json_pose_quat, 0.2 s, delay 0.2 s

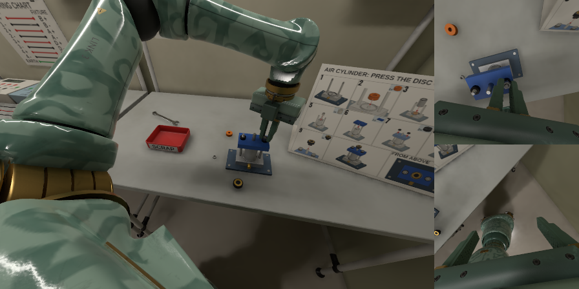R 464 -227 264, 0 0 -100, 0 -100 0, 110. L 511 161 128, 0 0 -100, 6 -100 0, 12. Base. Head 42 44. Camera 181 55 396, 54 48 -69, 67 -75 0
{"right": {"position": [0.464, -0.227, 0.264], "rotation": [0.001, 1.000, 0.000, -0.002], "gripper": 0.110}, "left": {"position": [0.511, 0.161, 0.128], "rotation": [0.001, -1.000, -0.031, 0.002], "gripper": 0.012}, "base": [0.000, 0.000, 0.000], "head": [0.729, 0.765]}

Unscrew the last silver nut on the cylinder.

{"right": {"position": [0.464, -0.227, 0.263]}, "left": {"position": [0.512, 0.160, 0.129], "rotation": [0.002, -0.916, -0.402, 0.003], "gripper": 0.000}}
